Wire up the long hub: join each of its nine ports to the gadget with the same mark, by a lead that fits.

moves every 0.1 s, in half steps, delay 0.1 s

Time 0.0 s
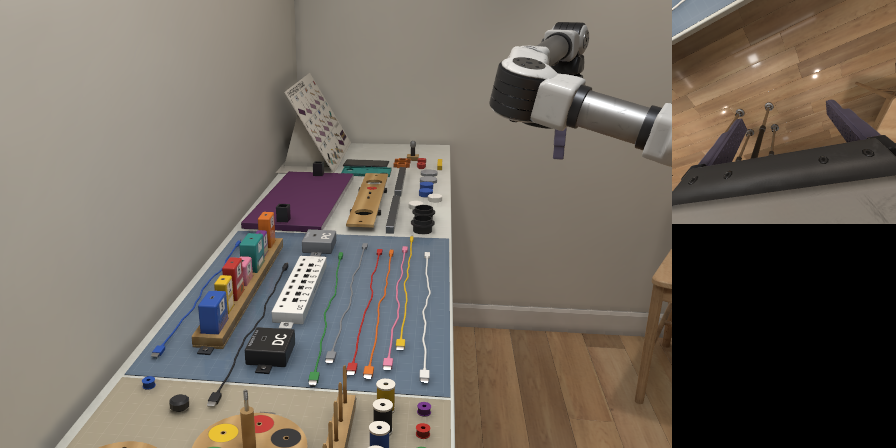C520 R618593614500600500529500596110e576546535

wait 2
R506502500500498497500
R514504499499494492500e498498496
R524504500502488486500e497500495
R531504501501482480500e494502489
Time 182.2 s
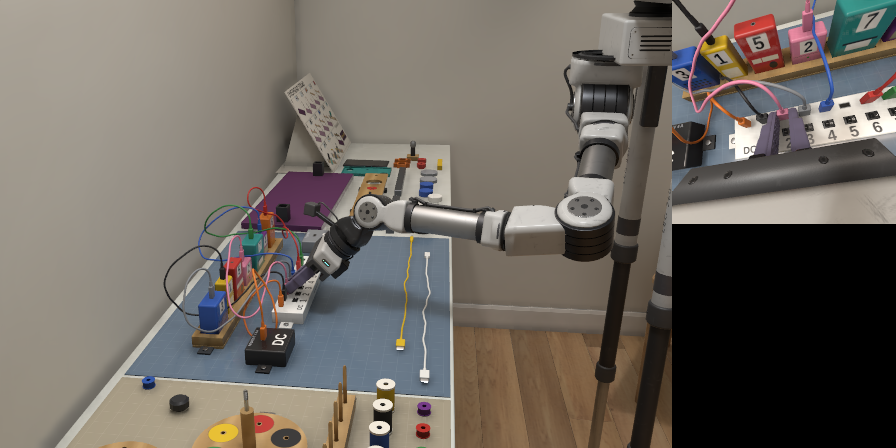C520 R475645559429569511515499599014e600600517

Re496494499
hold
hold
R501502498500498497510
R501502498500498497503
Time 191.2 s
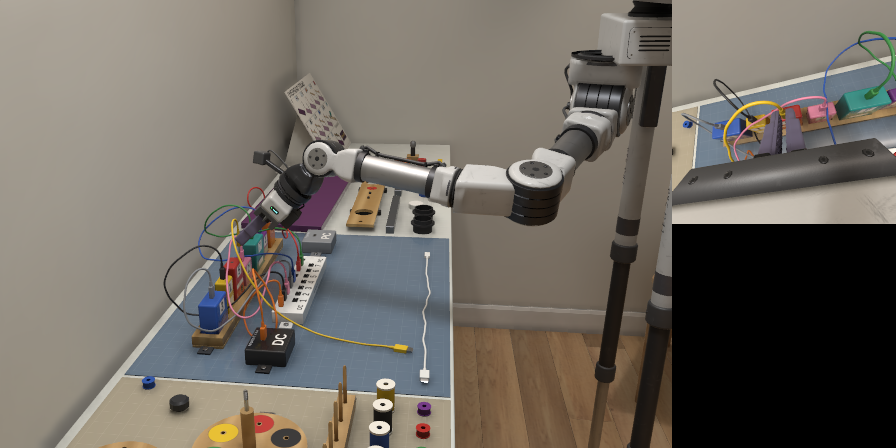C520 R453621559429569511515500599007e580587523

hold
hold
hold
R489508501500500503500
R477514502
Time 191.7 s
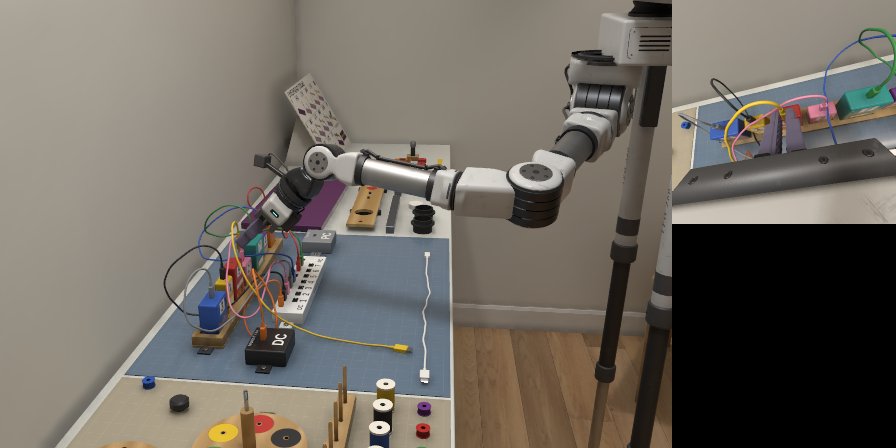C520 R453621559429569511515500599007e580588524

R480516501500498503500
R487514502499498504500
R494518500500500503500
R500522500
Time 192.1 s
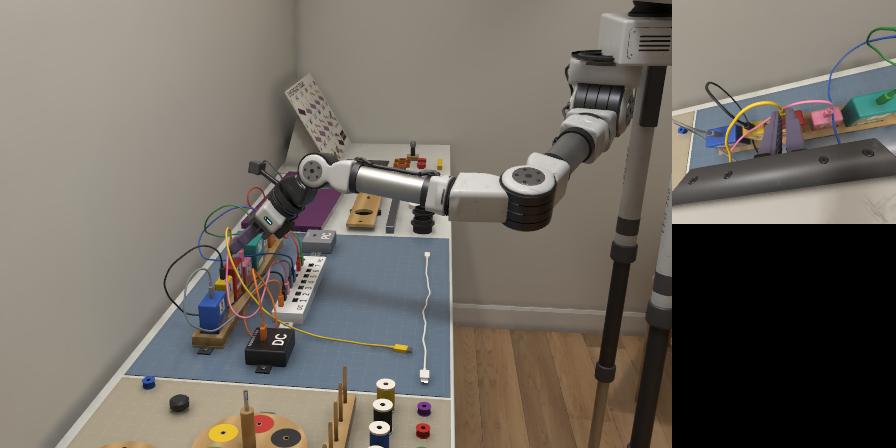C520 R449625559427567510514501599007e578590526

R500526500
R500528500500500497500e497504503
R500534500e496504505
R497540500e498510506
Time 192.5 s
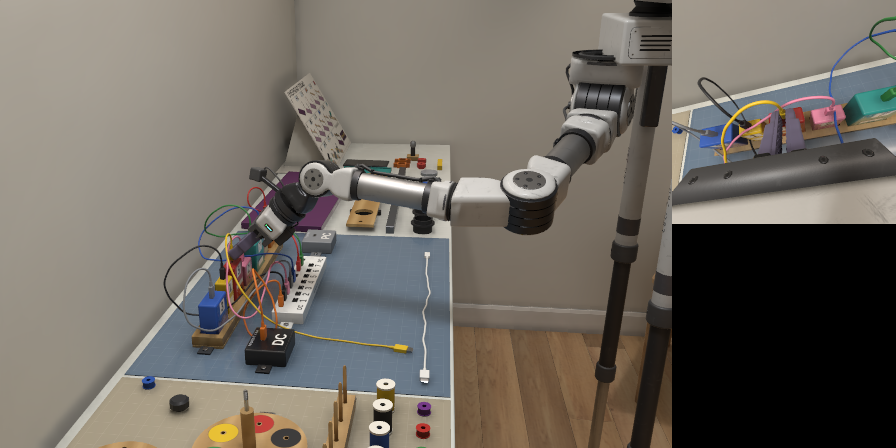C520 R449627559426567511515500599007e578592526

R499536502
R500532500
R500520500
R500508500498500496500
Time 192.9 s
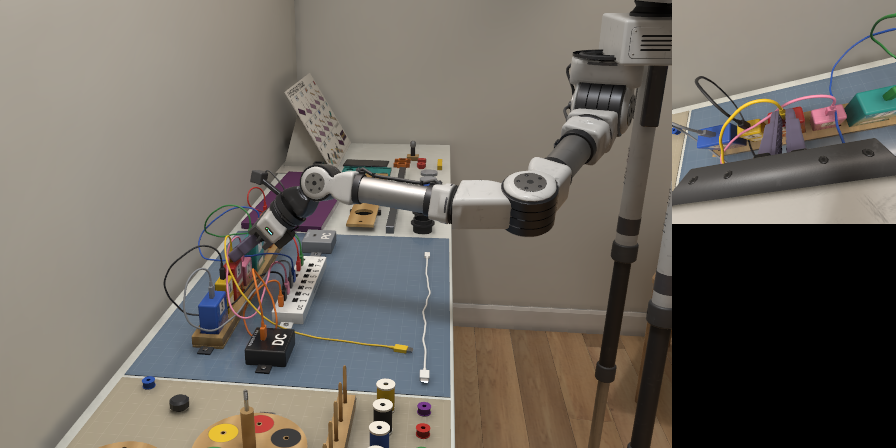C520 R449628559425565511515500599007e579593526

R500504500498500496500
hold
hold
R500504500498500499510
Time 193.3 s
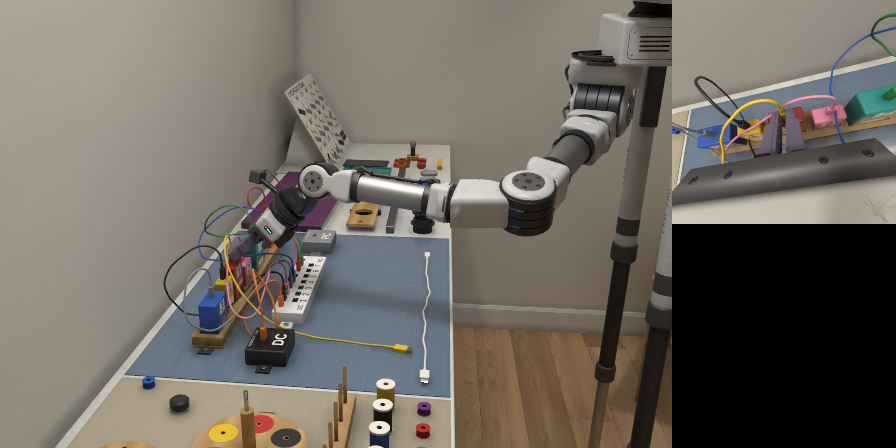C520 R449628559426567511515500599007e578592526

R500504500498500499506
hold
R500504500501500498500
hold
hold
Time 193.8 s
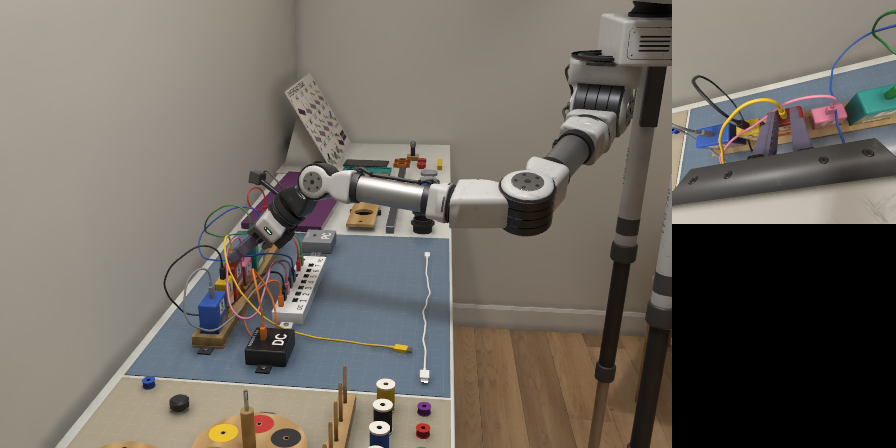C520 R449629559427567511515500599013e578592526

hold
hold
R515488498
R528474495
R538460493498500496500
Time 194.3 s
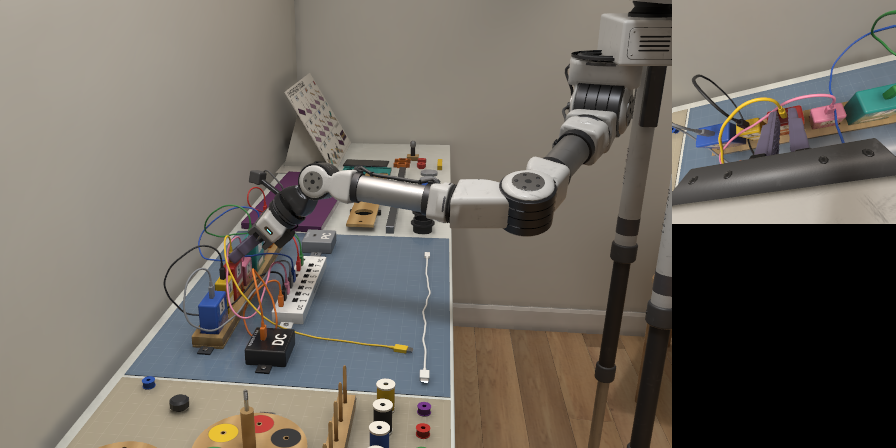C520 R450628559427567511515500599013e579592526

R546452493496502489500e518458473
R559442487493504475500
R569440478487506463500
R580456466486508456500
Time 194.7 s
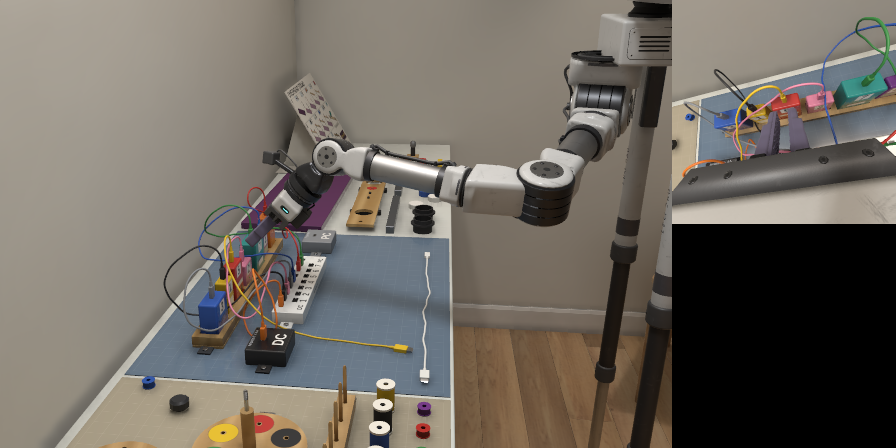C520 R462616557436576509517502599013e583580519

R587482451485508453500e510434485
R592504440485508450500e513448488
R592516434485508450506e514458491
R589526434485508450500e508468494
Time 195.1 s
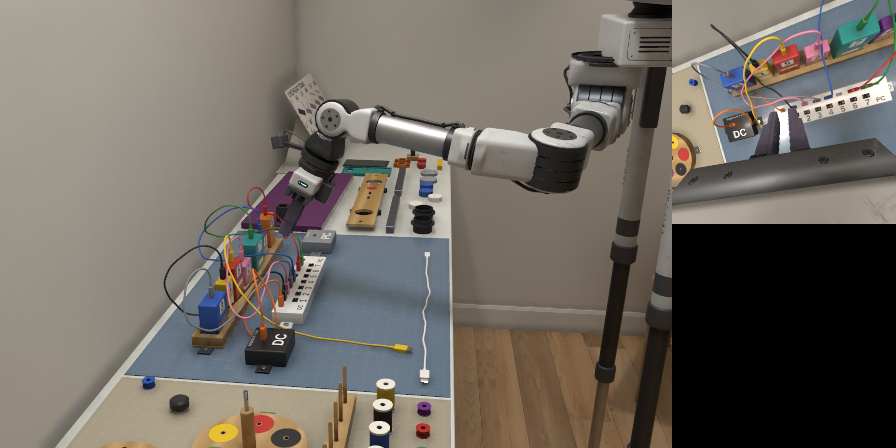C520 R478613548461592504522506597013e586571517

R589534434485508450513e503476497
R588540436485508450500
R586538432485506450506
R586540432485506450500e497490503
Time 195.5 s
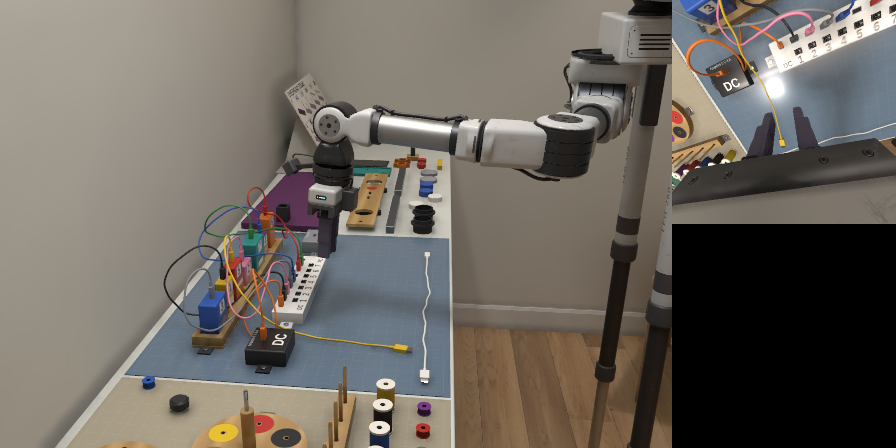C520 R497619534495600495530506595026e587565516

R585540433484508452506e495488503
R581542438484508452500e486470509
R575544441484508452500e477460517
R558548455487506457500e466478524
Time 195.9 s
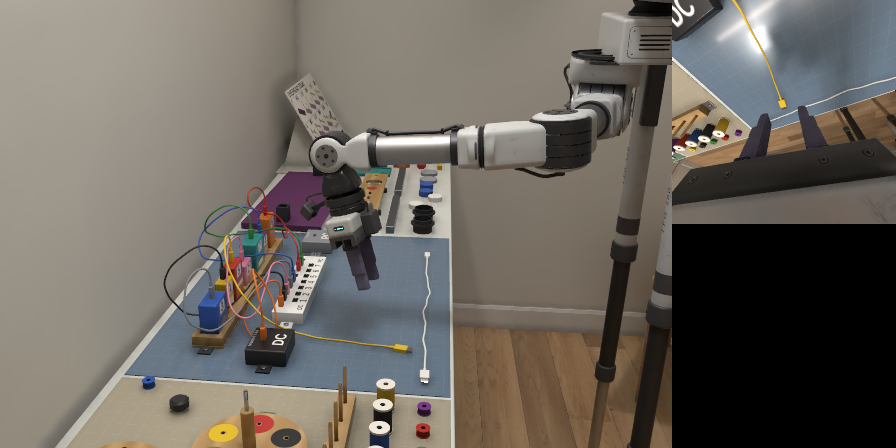C520 R515628521530594484537504593038e586562516

R540552469489504464500e457498529
R523550483491504471500e459514528
R512544492493504478500e465526525
R505528497
